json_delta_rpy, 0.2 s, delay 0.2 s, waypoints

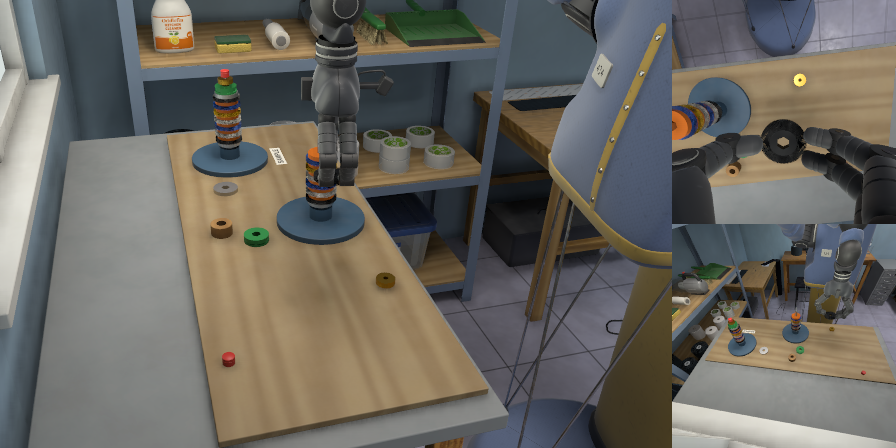R 616 42 202, 1 1 -100, 2 100 1, 46, tips 0 -36 161, 15 32 161, -15 32 161. Base. Camera 731 974 668, -11 -85 -51, -99 12 2

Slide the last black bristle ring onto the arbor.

{"arm": {"position": {"x": -1.4, "y": -49.7, "z": 28.0}, "rotation": {"roll": -0.4, "pitch": 0.1, "yaw": 3.5}, "grip": 0.20, "thumb": {"thumb_x": 0.0, "thumb_y": 10.0, "thumb_z": -4.0}, "index": {"index_x": 0.0, "index_y": -8.0, "index_z": -3.0}, "middle": {"middle_x": 0.0, "middle_y": -8.0, "middle_z": -2.9}}, "base": {"forward": -0.1, "left": -0.1, "turn_left": 0.0}}
